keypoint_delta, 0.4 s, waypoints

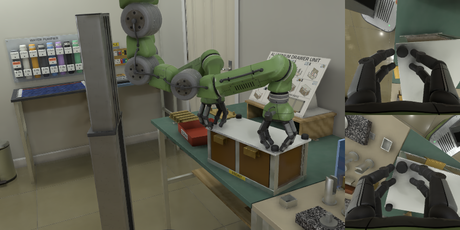R 322 442 994, 0 100 0, -79 0 61, 32, tips 19 -24 147, 18 24 146, -18 24 146, -18 -24 147. L 139 442 1233, 0 100 0, 88 0 48, 32, tips 19 24 146, 18 -24 146, -18 -24 147, -18 24 147. Base. Camera 621, -2 30 95, 100 6 0

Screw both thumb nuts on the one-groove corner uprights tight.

R484500503513499547487499453t500499500i500500500m500499500r500500500 L508500514462500521540500477t500500500i500499500m500500500r500500500 B500500500
